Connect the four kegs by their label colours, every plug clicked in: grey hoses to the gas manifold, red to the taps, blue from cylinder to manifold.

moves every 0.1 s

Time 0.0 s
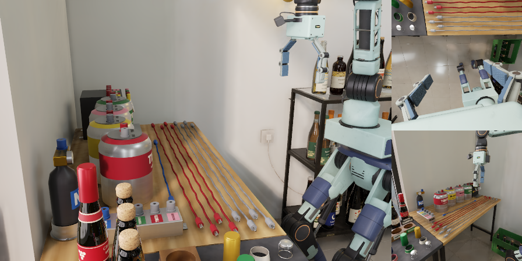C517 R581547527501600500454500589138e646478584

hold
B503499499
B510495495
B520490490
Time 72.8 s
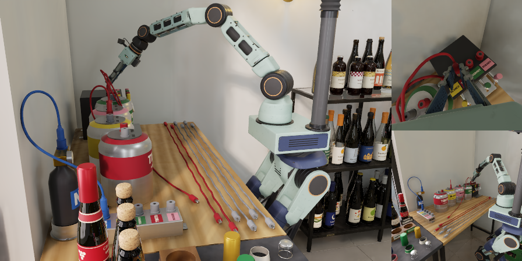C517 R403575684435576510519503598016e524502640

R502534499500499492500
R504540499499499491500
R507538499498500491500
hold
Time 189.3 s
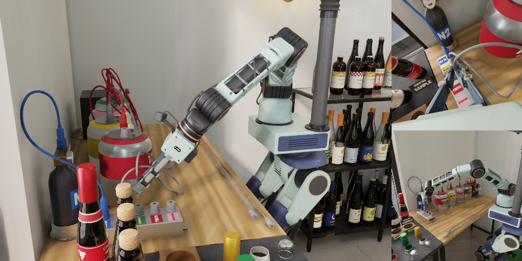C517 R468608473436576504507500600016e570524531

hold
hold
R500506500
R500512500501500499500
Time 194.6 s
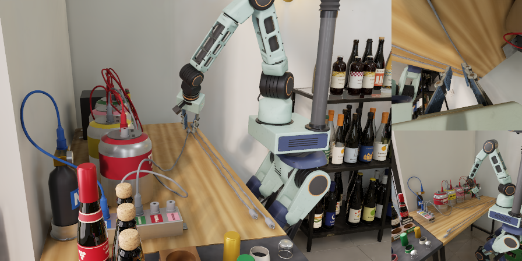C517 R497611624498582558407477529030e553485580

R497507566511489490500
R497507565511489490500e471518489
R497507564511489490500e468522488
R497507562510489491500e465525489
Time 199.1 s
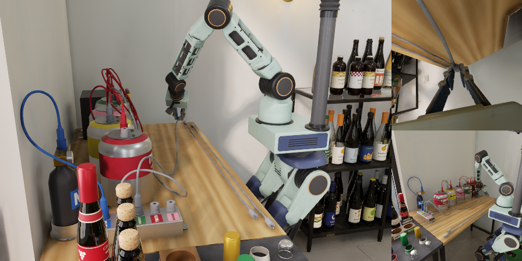C517 R483616681502571571401491512016e522500592

R475453464485515515500
R473453462483515516500
R473454462483515516500
R475455463483516516500
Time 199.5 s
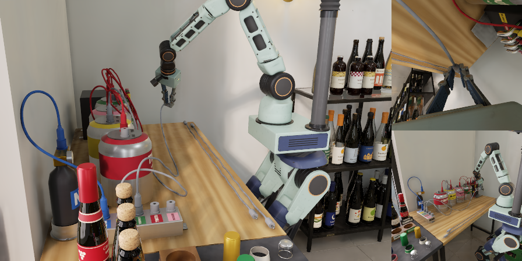C517 R472596665497585552411474537016e541485603

R475454463483516516500
R476456464483515516500
R476456464483515516500
R477456464483516516500
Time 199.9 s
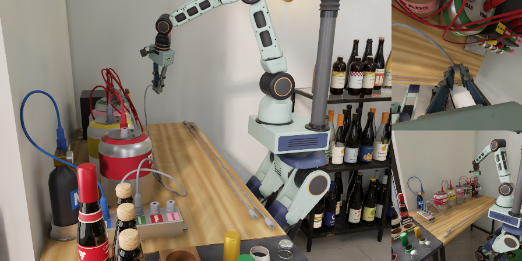C517 R462576649485594531430468564016e552480607

R477460467484516516500
R473467474484515516500
R468476481484514516500
R462487491483515517500
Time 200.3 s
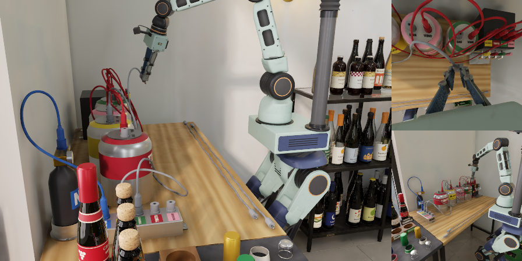C517 R448560636465593511459474588016e556479608

R458497499483515517500
R455502503484515517500
R455505504484515517500
R459507504486513515500
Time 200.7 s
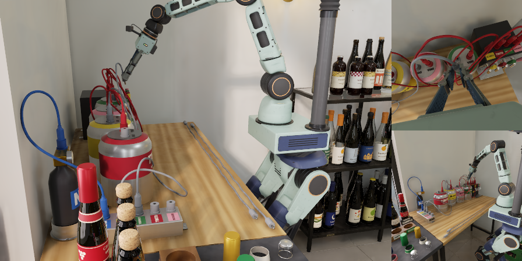C517 R428561637445583499485491598016e549481610

R465508504489511513500e482508502
R476510503493508508500
R486511501496504505500
R493509501498502503500
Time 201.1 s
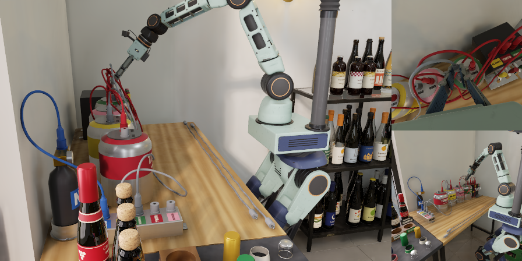C517 R419565638436577498495499600016e542484611

R497506501
hold
R500501500
hold
hold
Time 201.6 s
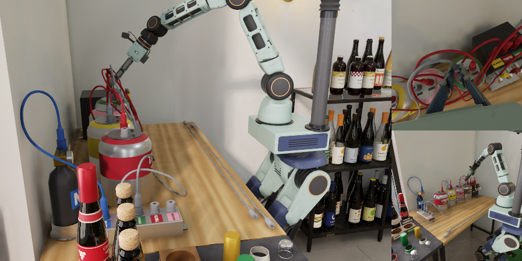C517 R418566638435576498496500600016e542485611

R500506500499500499500
R500512500
R500514500499500500500
R501513499
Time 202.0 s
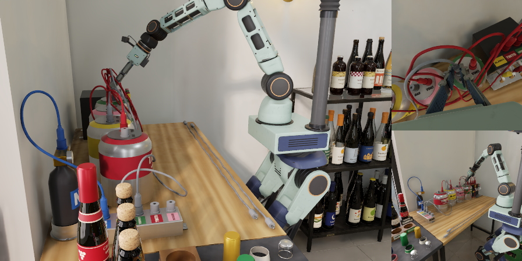C517 R418571638436577496496501600016e540485612

R501512500
R500511501
R501515500500500498500
R501522500501500495500
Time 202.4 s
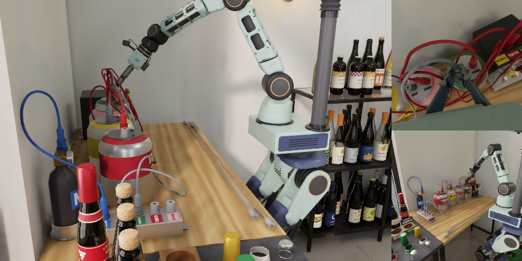C517 R419574638435576497496501600016e539486613

R501527500501500493500
R502531500500500493500
R502531500500500493500
hold
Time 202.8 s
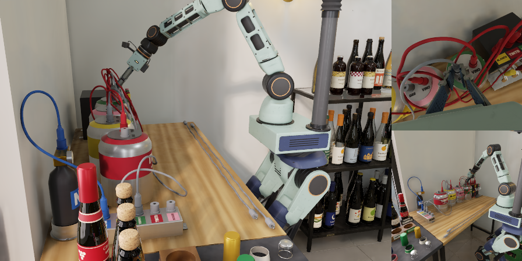C517 R418576638436577498496500600016e537487612

hold
R501515500499499496500
R500503500499499500514
R500501500500500500500
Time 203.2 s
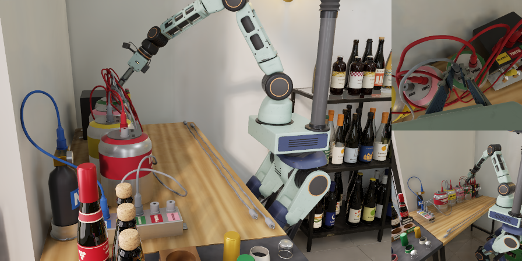C517 R419576638435576497496501600024e539486613

R499498500
hold
hold
hold
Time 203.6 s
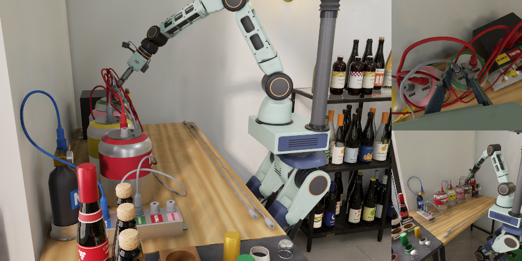C517 R418576638436577497496500600030e539486613

R505498500
R510495500
R518491500
R526489499499501498500
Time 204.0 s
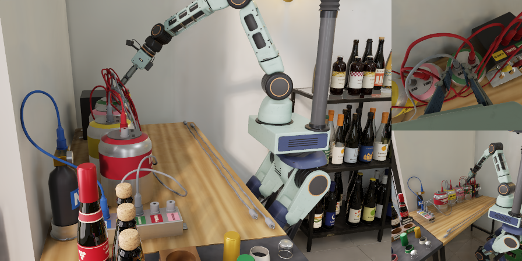C517 R424573638436577497496500600030e543484613

R537490497497503494500
R545493493495505490500
R551497489493507486500
R557500485491508483500
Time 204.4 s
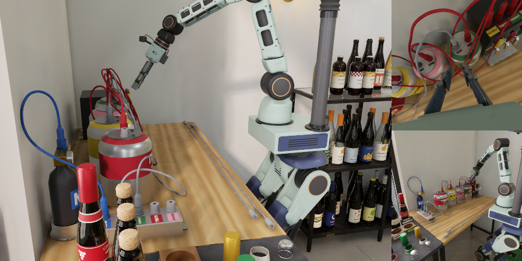C517 R445570634449586495505509599030e556479611

R556503481490509481500
R554507476489510480500
R546511468488510481500
R541514459488510481500
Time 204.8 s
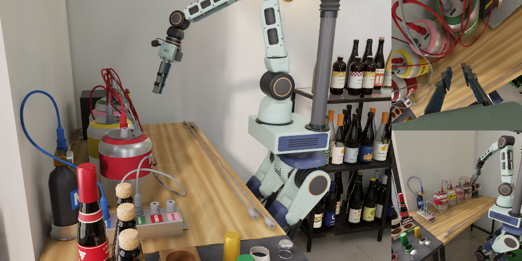C517 R467574622472595486524521595030e566477611

R535516452488509482500
R532519448488509482500
R531520447489510483500
R532520447489510484500
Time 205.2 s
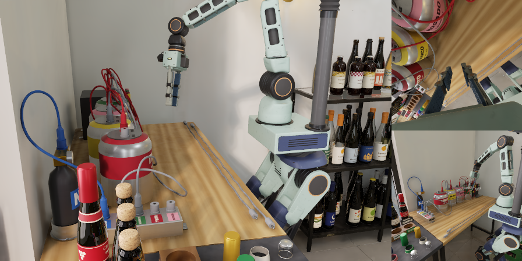C517 R482582600494596473544527585030e565477609

R531519448488509485500
R531519448488509486500
R530519448489510487500
R532519448490511487500
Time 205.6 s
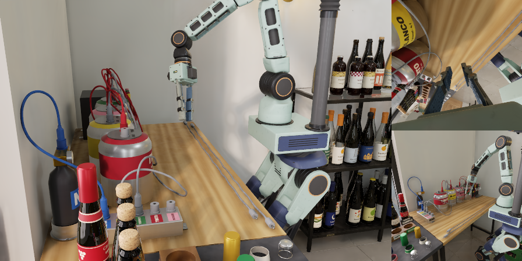C517 R496590577508590457562529573030e563477607

R532520448490511488500
R532520447490511488500
R532519448491511489500
R533519448492511489500
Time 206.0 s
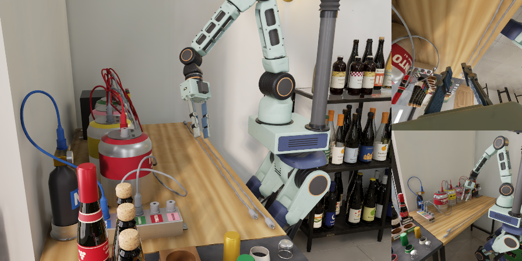C517 R508598557515583446576526559030e560478603

R533519448493511489500
R532519448493511489500
R533520446493512489500e487507478
R532519447494512490500
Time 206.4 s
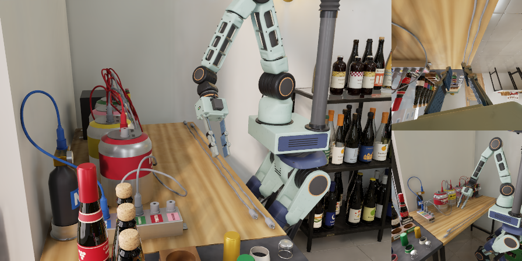C517 R525607531518573434590514540030e555481596

R532519448495511490500
R531520450495511490500
R529523455495509491500
R523524463496507493500
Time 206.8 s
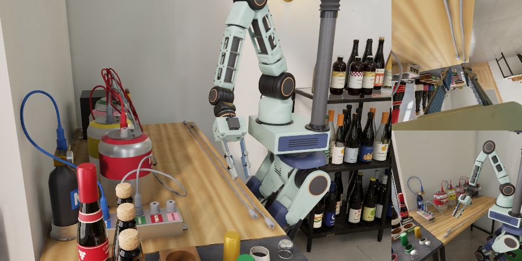C517 R538617510518566427596503526030e548486583

R514525474498505496500
R507525484499503498500
R502520492
R501513497
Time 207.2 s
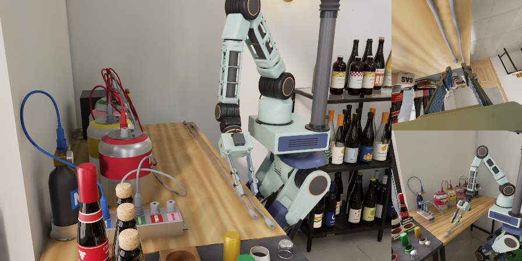C517 R541626504517565426597500522030e541495572

R500506499
hold
hold
R500500500
R500501498
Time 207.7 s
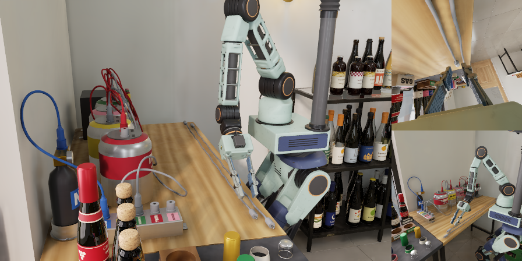C517 R541627504517565426597500522030e540496571

R501503491
R502505483500500500497
R503507477
R503509476
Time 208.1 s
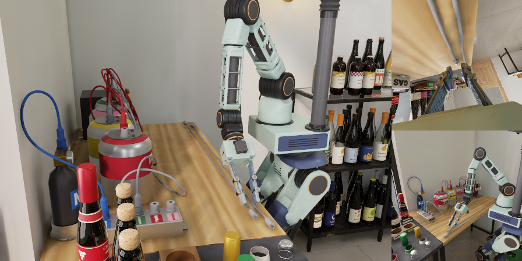C517 R542630496517565426597500523027e539499567

R501512482
R500514490
R499512496
R499508499
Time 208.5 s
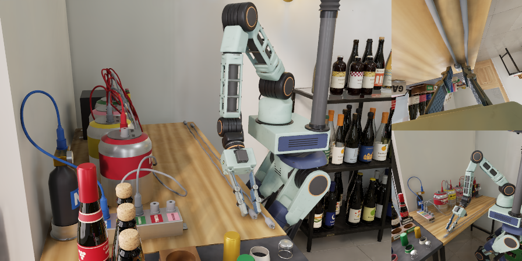C517 R542635492517564426597500523027e537504561

R499504500
hold
hold
R499503500500500500490
R499503500500500500490
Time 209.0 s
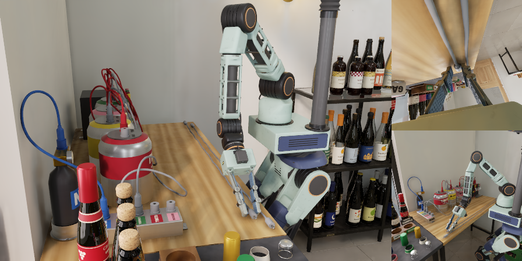C517 R542635492518564425597500523022e537505561

R499503500501500501490
R500503500501500501491
R500503500501500500491
R499503500501501500491
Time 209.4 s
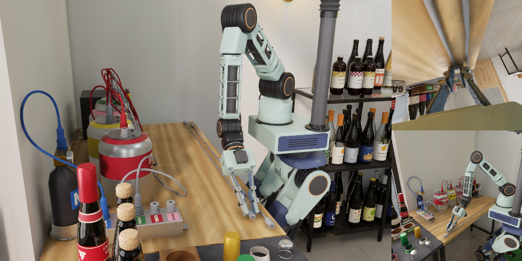C517 R542635492518564425597500523017e537505561

hold
hold
hold
hold
R499497501
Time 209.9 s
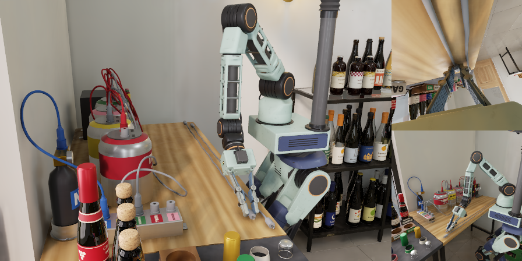C517 R542635492517564425597500522016e537505561

R499490500
R497480499
R493474499500499500500
R483475498500498501500
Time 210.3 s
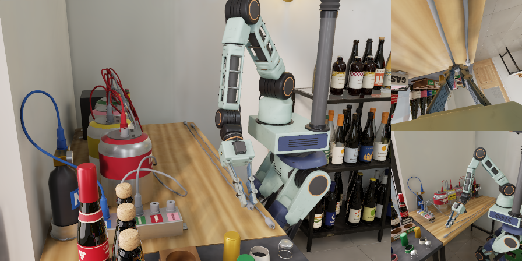C517 R540626492517565426597500523016e540499566

R475478496501497502500
R469484495502496504500
R464486494502495506500e500496506
R462488494503494508500
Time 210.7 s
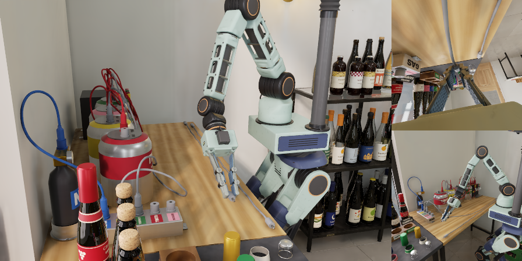C517 R525619489518568429595506530016e540495572

R462488493505492509500
R461486492506490511500
R461485492507489512500
R463485491509487513500
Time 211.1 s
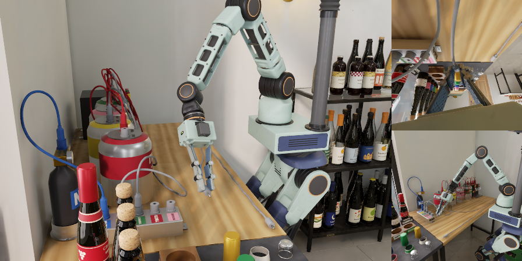C517 R508613486516577439587518546016e541495571

R463485491511485515500
R464486490514484518500
R466487490516483520500
R469489491520482523500
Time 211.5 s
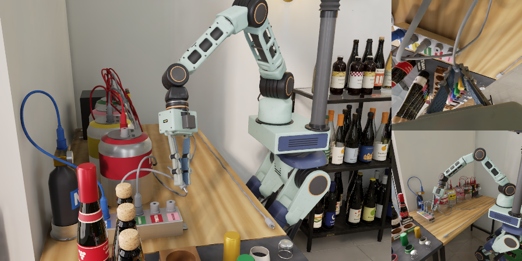C517 R492607482506592461566526571016e545499561

R473491492523481527500
R478494491526481532500e539520458
R481496490528481536500
R486500490527481537500
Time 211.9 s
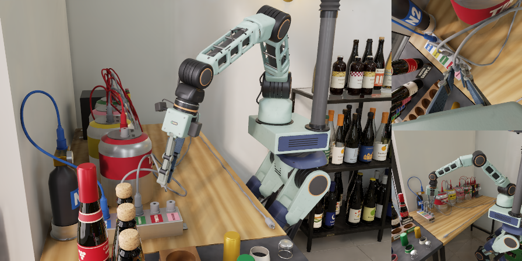C517 R483604478472596492535518592016e560508544

R490504492524483535500
R493508495518487526500
R495510498511492515500
R496510501505496507500
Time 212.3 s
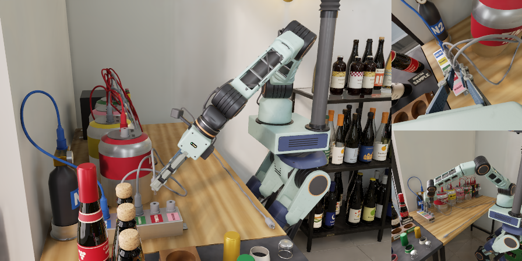C517 R479607476437577507511500599016e576520533

R498508501
hold
hold
hold
